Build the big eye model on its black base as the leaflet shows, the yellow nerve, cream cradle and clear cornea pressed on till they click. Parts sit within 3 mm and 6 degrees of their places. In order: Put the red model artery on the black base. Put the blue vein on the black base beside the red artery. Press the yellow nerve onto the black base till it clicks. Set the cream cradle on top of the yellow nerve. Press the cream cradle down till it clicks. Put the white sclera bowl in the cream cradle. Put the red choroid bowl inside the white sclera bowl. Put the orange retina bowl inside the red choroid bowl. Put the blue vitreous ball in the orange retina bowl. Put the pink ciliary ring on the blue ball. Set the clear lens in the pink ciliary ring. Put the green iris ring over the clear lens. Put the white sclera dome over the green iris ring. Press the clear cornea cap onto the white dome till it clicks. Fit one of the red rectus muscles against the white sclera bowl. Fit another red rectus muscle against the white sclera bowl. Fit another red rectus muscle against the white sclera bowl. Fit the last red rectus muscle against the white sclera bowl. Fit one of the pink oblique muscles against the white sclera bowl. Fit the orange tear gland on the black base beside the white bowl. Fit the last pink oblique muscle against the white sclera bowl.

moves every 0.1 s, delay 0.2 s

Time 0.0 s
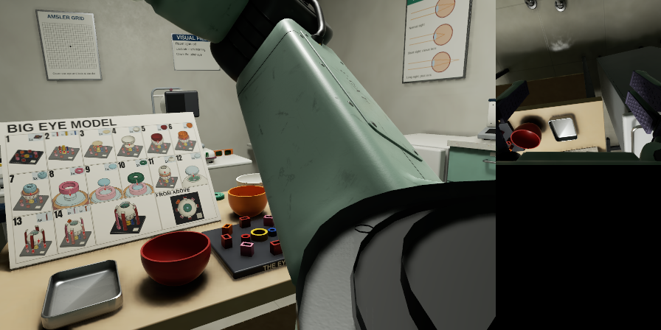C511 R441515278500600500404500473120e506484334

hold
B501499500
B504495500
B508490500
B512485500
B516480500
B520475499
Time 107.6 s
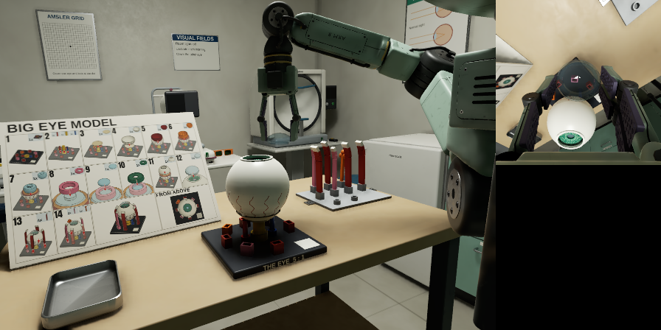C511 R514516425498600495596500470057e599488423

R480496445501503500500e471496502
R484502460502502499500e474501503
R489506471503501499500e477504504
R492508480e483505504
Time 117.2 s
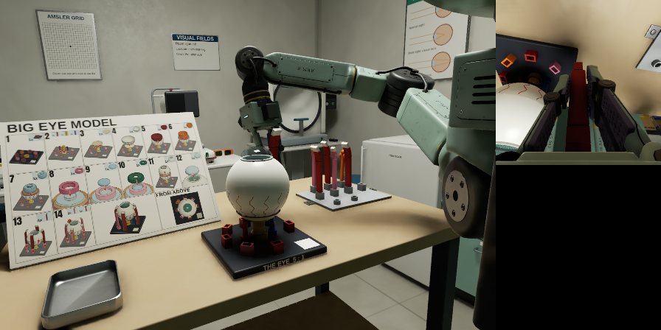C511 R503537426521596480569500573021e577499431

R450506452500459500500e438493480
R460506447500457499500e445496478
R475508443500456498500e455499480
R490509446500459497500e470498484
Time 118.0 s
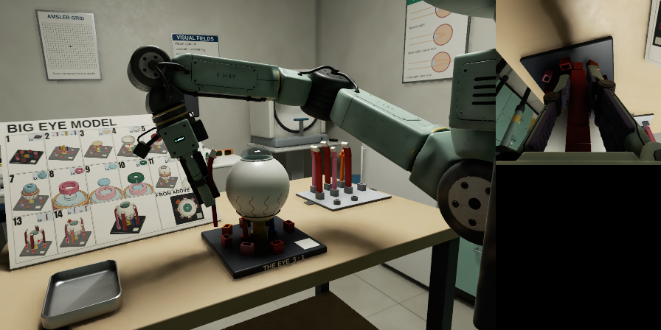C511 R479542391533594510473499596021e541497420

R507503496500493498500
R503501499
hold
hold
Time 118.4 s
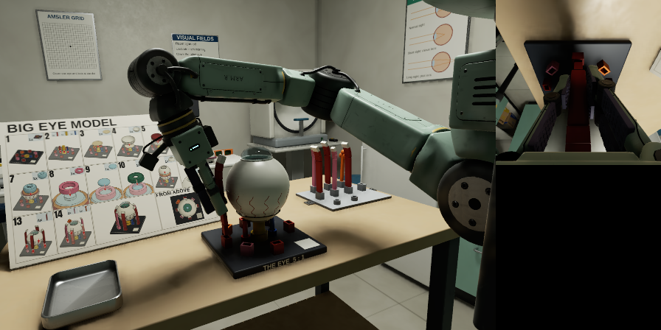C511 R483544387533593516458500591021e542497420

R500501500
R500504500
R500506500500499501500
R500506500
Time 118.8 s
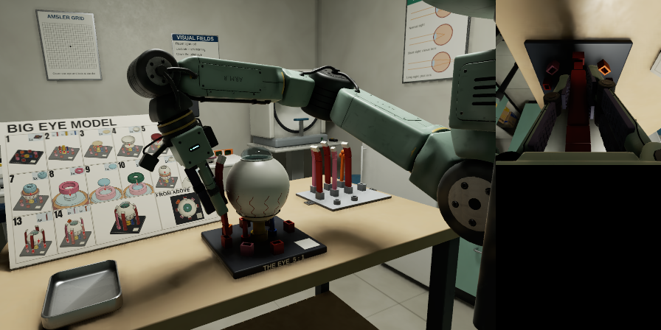C511 R483545387533593515458500591021e542497420

R501505500499500501500
R501504501499500501500
R501503501499500502500
R501503501499500502500
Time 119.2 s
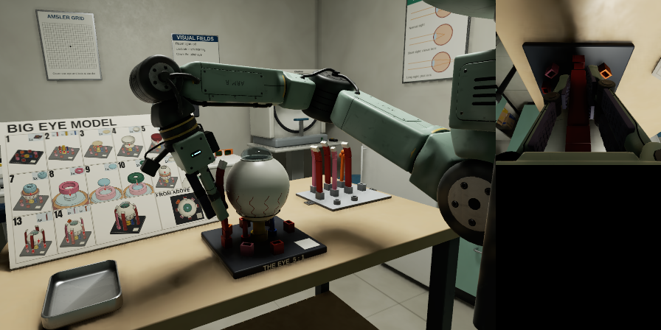C511 R484547387532594515457500590021e543498422

R501504500
R501506500499500501500
R500506500
R500506501499500501500
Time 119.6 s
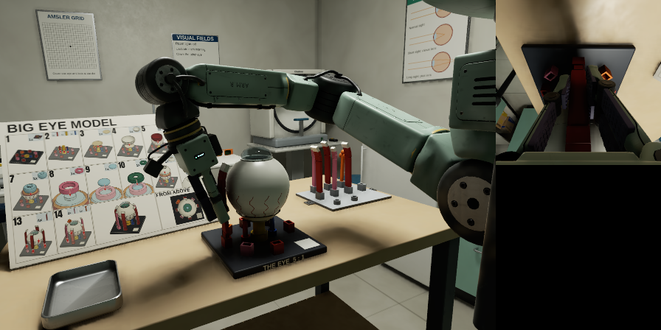C511 R484548388530595514457500590021e544499423

R500504500
R501502500
hold
hold
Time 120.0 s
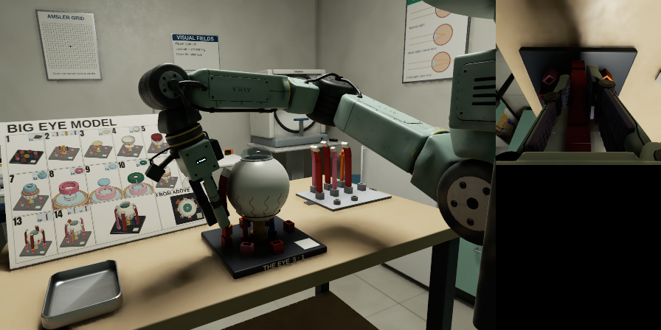C511 R484550388529595513457500590021e545500423

hold
R500501500500500500510
hold
hold
hold
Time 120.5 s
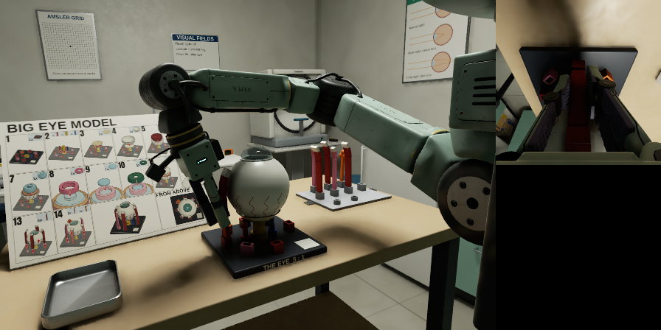C511 R484550388528595513457500590029e545500423

hold
hold
hold
hold
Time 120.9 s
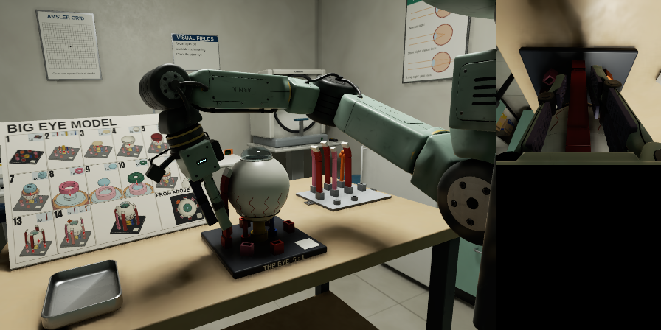C511 R484550388528595513457500590031e545500424

R490496495
R480493490500501500500
R477492491500504501500
R482494498500507501500
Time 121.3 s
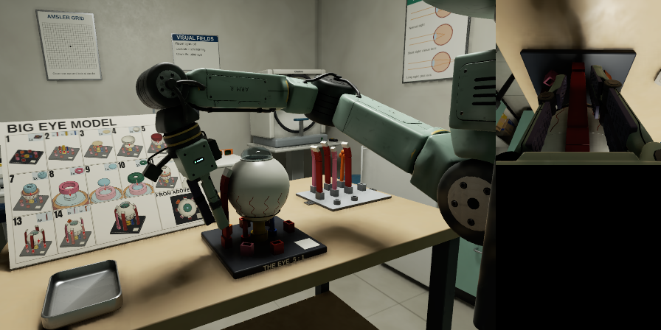C511 R480549386529595513458500591031e541500421

R489494509500513502500
R495494518499519502500
R502493534499530503500
R509491545500538503500
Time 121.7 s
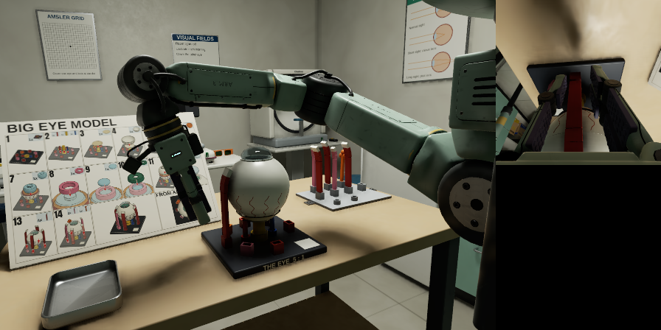C511 R475546389529595508474500597031e540499420

R517490552500543502500
R521489550500542502500
R522490541501535501500
R520491530501526500500
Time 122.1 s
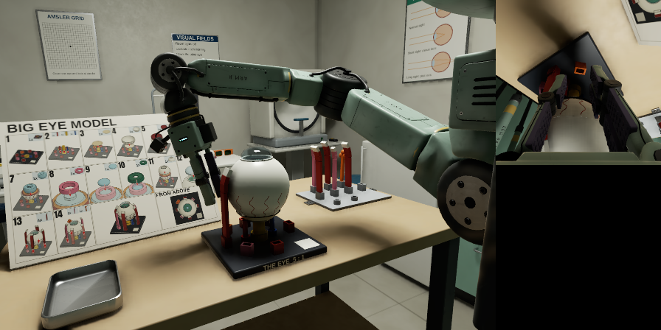C511 R483542410524596490536500593031e554497426

R516493520500519500500
R516494518500517500500
R524491521500521500500
R535487527501528500500
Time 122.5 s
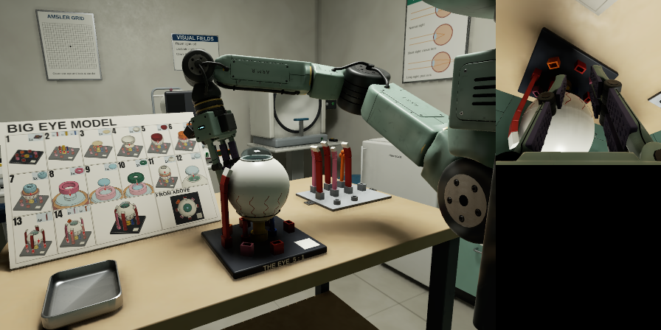C511 R489539418521597484559500581031e566494427

R545484533500535500500
R552482536500539500500
R555481536500540500500e560500497
R557480537500541499500e559502493
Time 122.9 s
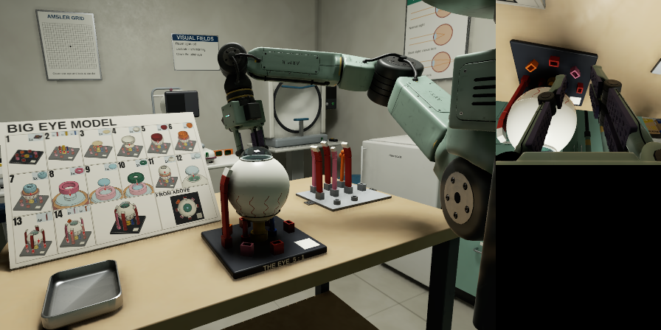C511 R507533430511597477589500546031e587490426

R556481537499540499500
R557481538499541499500
R556482538500540500500e547500483
R555484539500539500500e541505485
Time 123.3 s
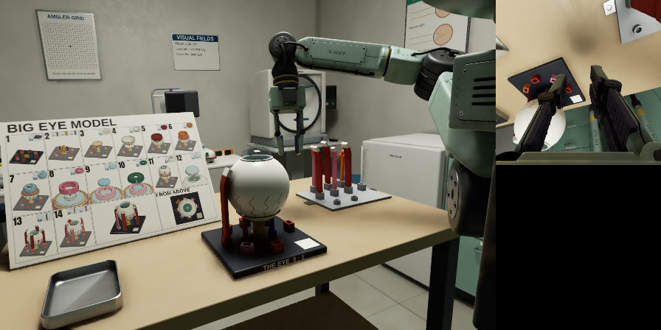C511 R531525444497596474599500489031e610489420

R555489541499539500500e535503484
R555492541499539499500e530497481
R551496539500537499500e526497482
R545500534501533499500
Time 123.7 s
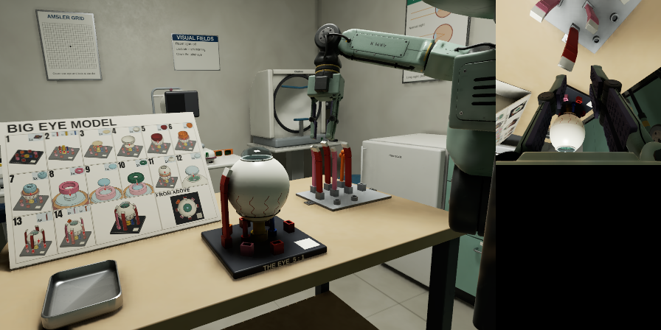C511 R554520459483596479579500438031e625490413

R533505525501524499500
R525506517500517499500
R516507511500512500500e510508497
R513507508500510500500e510514500
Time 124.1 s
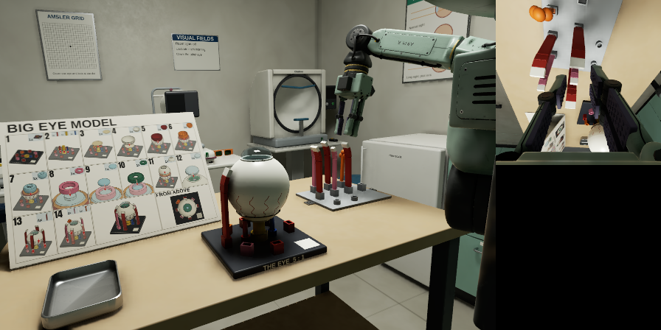C511 R569521470477596486550500414031e632489408

R509506505e507512501
Re503504500
hold
hold
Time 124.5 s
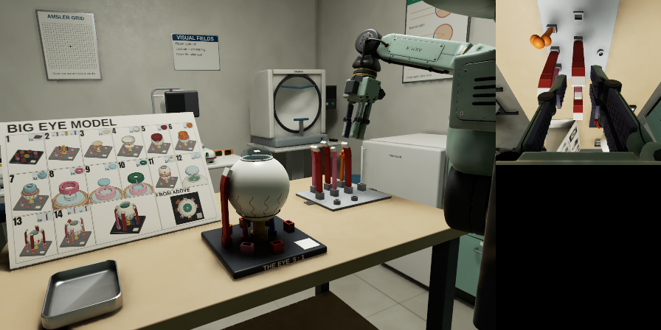C511 R573523472476596488543500409031e635493408

R500512500
R499525500500501500500
R500540499
R500546500
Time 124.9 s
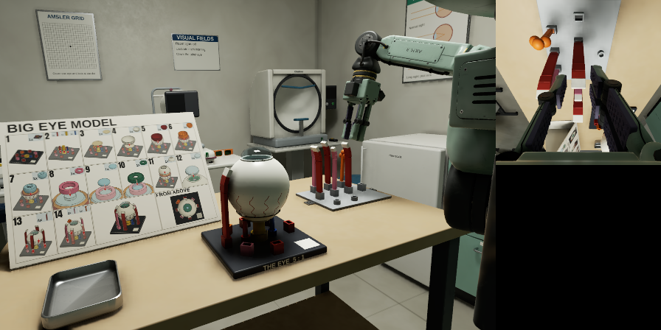C511 R573530472476596489542500409031e636495408

R500545500501500500500
R499541500
R500532499
R501521500500500500484
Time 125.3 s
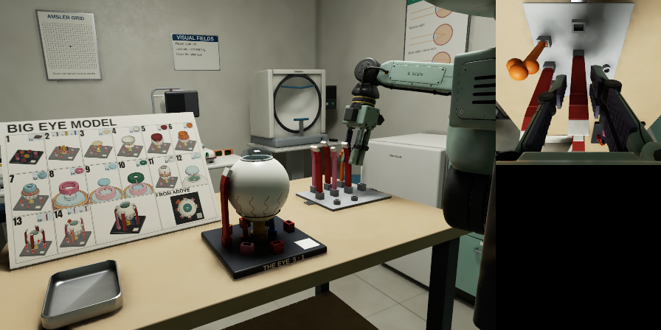C511 R573546472476596489542500409031e641503408

R500511500
hold
hold
hold
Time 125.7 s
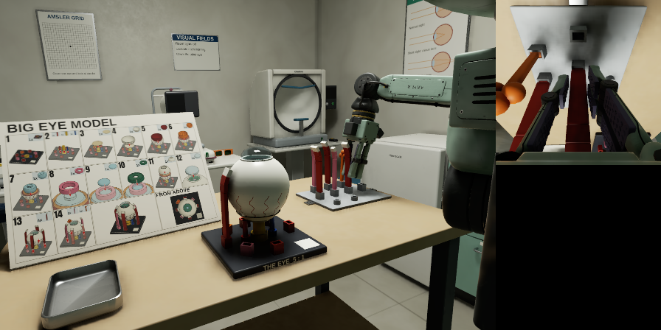C511 R573552472476596489542500409021e642505408

hold
R500497500500500500492
R500487500
R500477499500499500500
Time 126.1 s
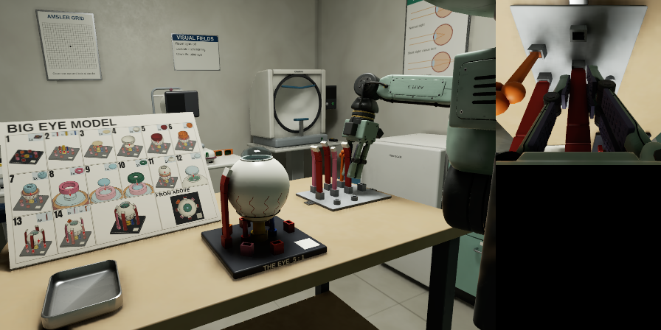C511 R573551472476596489542500409021e642505408

R500474496500496500500
R501477492500492500500
R500482488500487500500
R499487483500482500500e499501501
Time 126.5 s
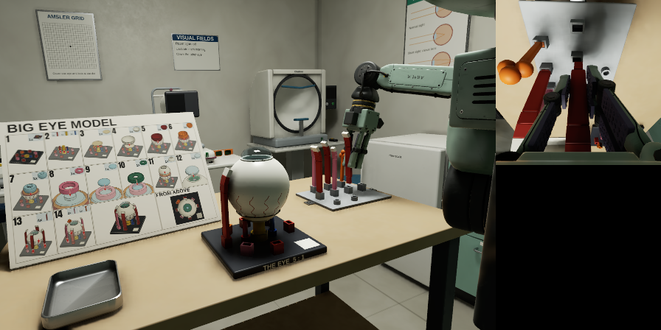C511 R573542470477597488547500412021e640501407

R497491476500474500500
R495494469500465499500
R491495463500458499500
R487498459499454499500
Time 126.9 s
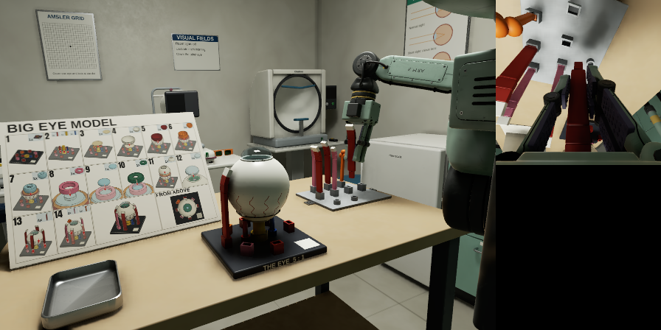C511 R571537461482597482574501433021e640502407

R484500459499452500500e491494505
R482502460499453500500e489493506
R481502459500453500500e487498510
R481502461500453500500e486493508
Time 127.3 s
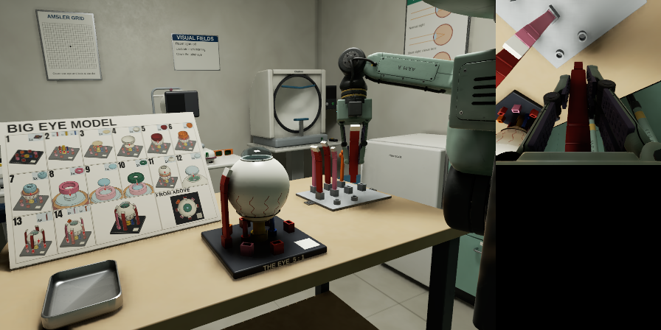C511 R565537444498597475600500494021e637500410

R481502461500452500500e484491508
R480502461499453500500e481497512
R480503461499453500500e480494510
R479503461499453500500e477491510
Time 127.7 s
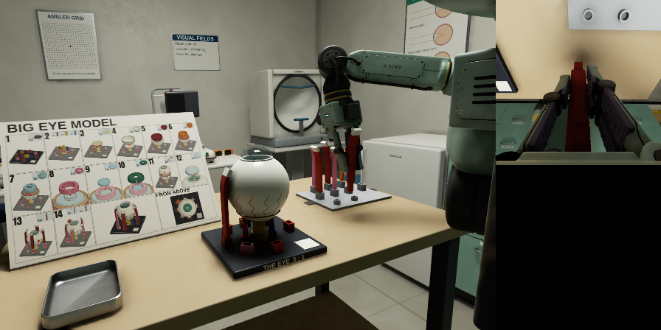C511 R555538427516597481577500564021e631499414

R479502460500453500500e476495513
R479502461499453501500
R479503462499453500500
R480502463499454499500e468491510
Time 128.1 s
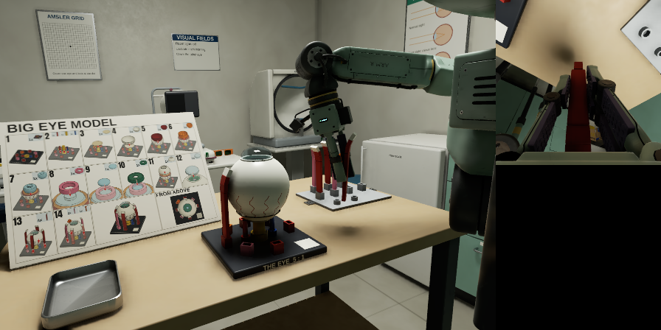C511 R546539411524597496520500598021e621497420

R479502462499454499500e465487507
R479501461500453499500e459492509
R478501461500452499500
R478501462500452498500
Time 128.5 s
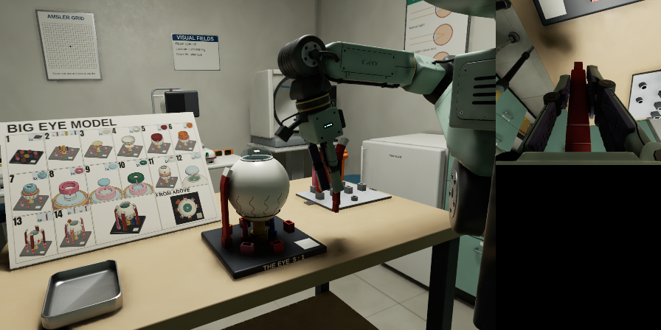C511 R538540398524596510463500593021e606494425

R478501463501453498500
R477501464502453498500
R476501467502453499500
R476502471502455499500e461494495
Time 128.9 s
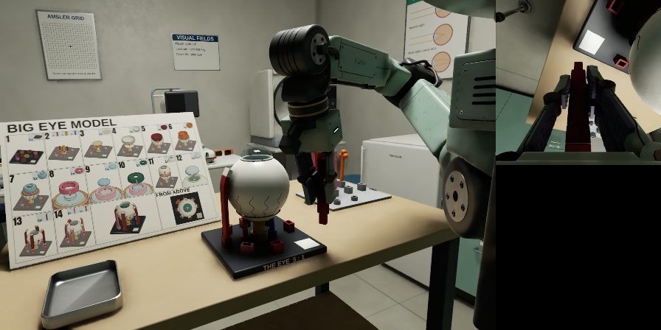C511 R529540383515595526413500549021e584494429

R474503480502456500500e472497495
R474503488503458500500e478506500
R478504497502467501500e494507503
R482505504501476501500e505504502
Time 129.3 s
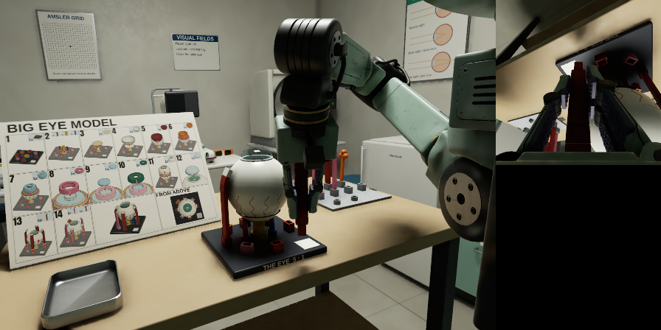C511 R518541374497594534401501488021e570494428

R487505507501483501500
R489506508501486501500
R494504506501491501500
R498501502
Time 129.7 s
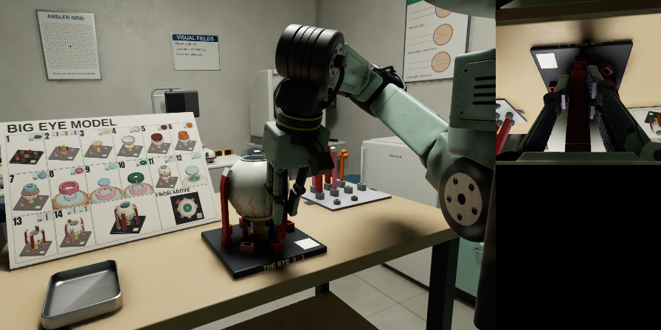C511 R512544376486593533408500460021e571498430

hold
hold
hold
R500502501
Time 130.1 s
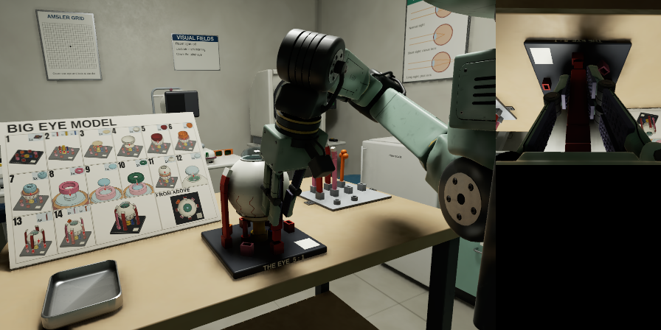C511 R511544377485593533409500457021e572499430

R500504501501501500500
R500505500
R500505500
R500504500
R500504501499500500500
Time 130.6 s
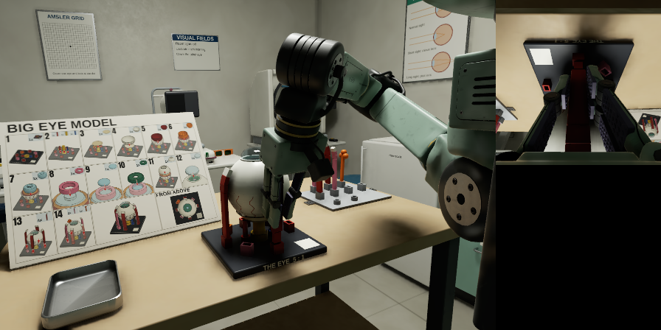C511 R511546377485593534409501458021e571499430

R499503501
R499503501498500499500
R499504501
R500504501498500499500
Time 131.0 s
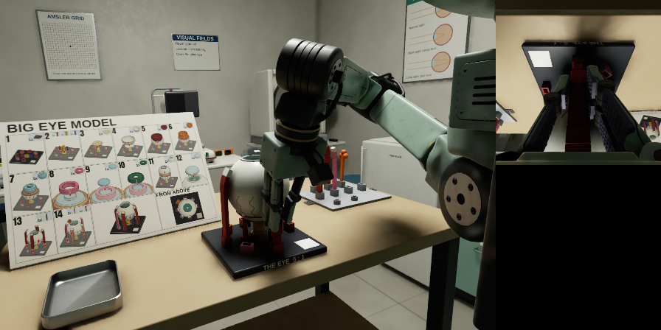C511 R511547377486593533409501458021e572500431

R500505501e504500501
R500505500e506495499
R500505500e507492498
R500505500499500500500e508493498
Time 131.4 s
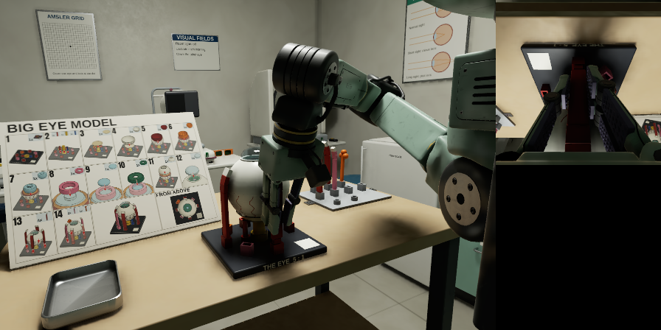C511 R511549378486594531409500458021e573500431

Re506495499
R500501500
hold
hold
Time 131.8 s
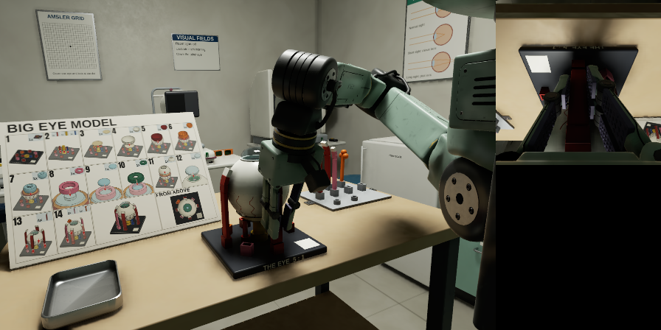C511 R511550378486594530409500458021e575498430

R500501500500500499510
hold
hold
hold
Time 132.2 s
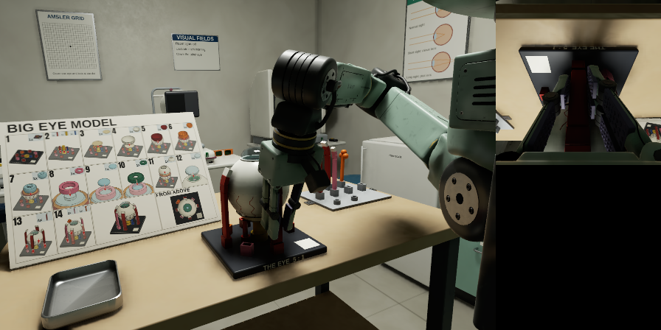C511 R511550378487595530409501458029e575498430

hold
hold
hold
R505497491
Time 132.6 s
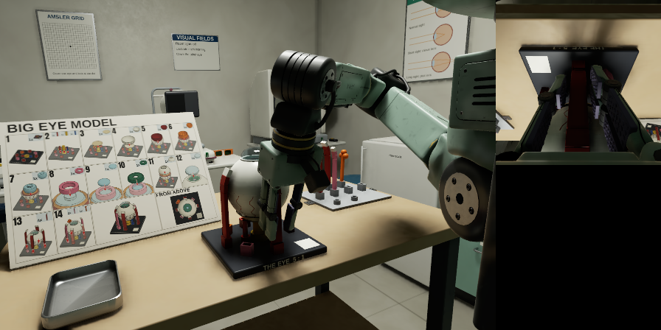C511 R511550378487595530409501458031e575498430

R510494482
R512492480500502500500
R512492485499506500500
R514492491499513500500
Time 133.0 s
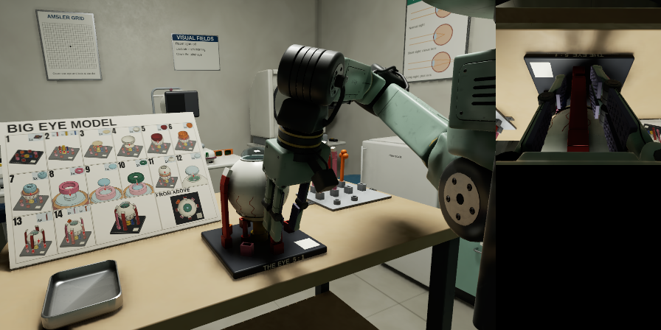C511 R515548372488594530408501460031e572494428

R517492497498520500500
R521490505498530499500
R523490514497538499500
R521490522497543500500e530499501
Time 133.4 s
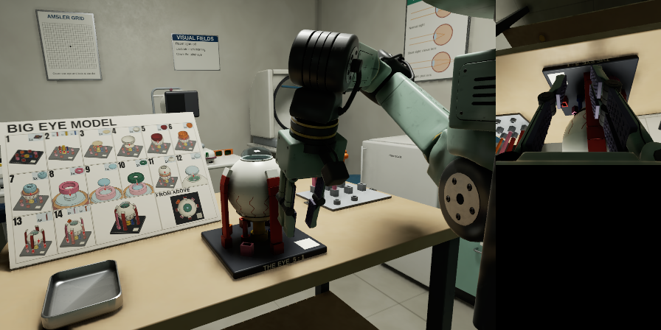C511 R522544371498595531400500492031e576488425

R519490527496546500500e532507504
R516490531497547501500e537504501
R515491533498547501500e543496494
R514491533498547501500e544492489
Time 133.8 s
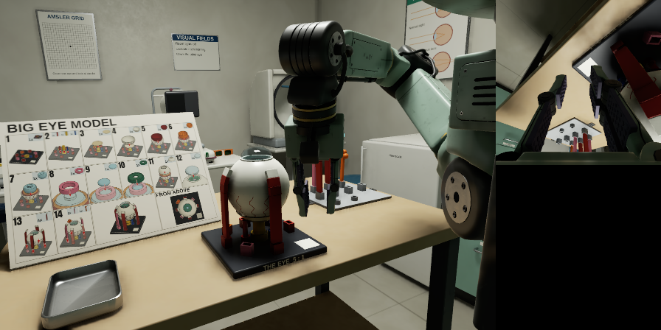C511 R529541381512597523412500547031e590488425

R513491534498546502500
R512491535499547502500e537499490
R512492535500546502500e530508495
R511492534500545502500e528505493
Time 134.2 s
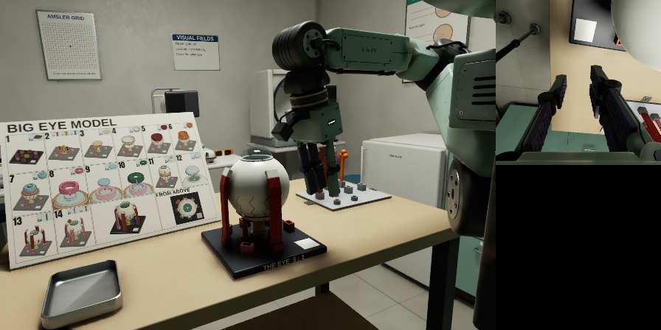C511 R536537396521598506468501595031e607486420

R512492535500546502500
R512491536501546502500e526502490
R512492536502546502500e522505492
R511493536501546501500
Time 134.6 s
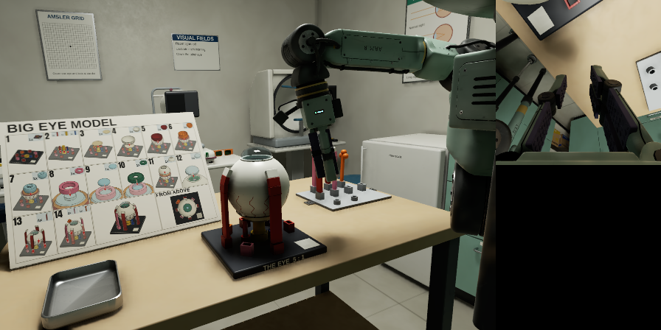C511 R541533408518598494525501597031e618488416

R512492537501546500500e517499489
R512491537501546500500e514503493
R512491538501546500500e513499491
R513491538501546500500e511501494
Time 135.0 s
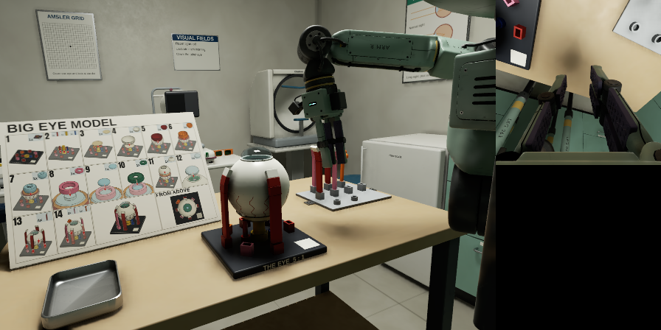C511 R547530425509598484584501555031e625489412

R513490540500547499500e508501495
R512489542499546500500e505502498
R512488544499545500500e503504501
R512489543499541500500e500502501
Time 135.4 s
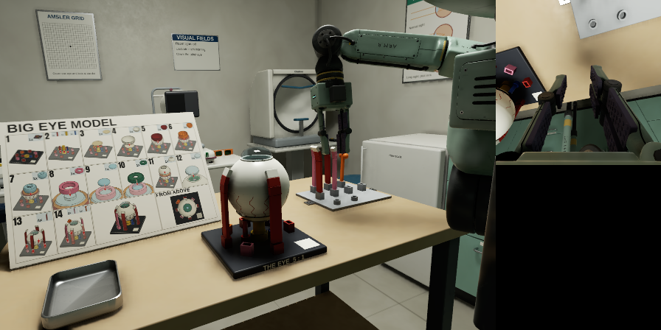C511 R552526440499598481600501499031e629489410

R510491542499537500500
R507492534499528500500
R504494526499520500500
R503496525500517501500
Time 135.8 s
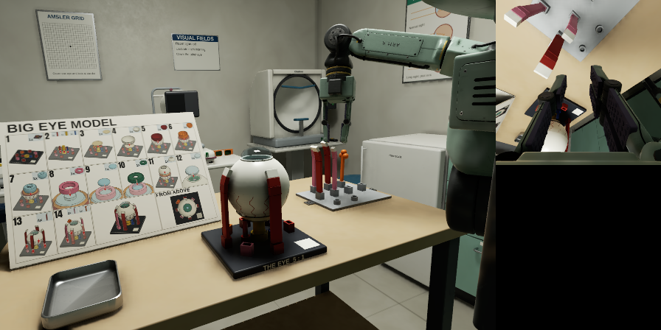C511 R557522456489598481586500449031e628489410

R504496530500519501500
R505497537499523501500e492510511
R505498540499526502500e490513515
R503502535499522502500
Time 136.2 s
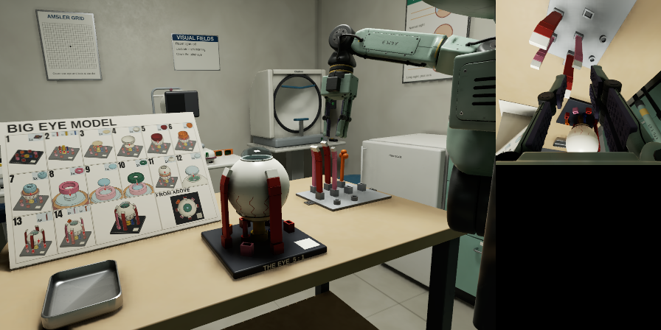C511 R559520470482597484565500424031e625489413

R502504526500517501500
R500506518500512501500
R499507516500511501500
R499506510
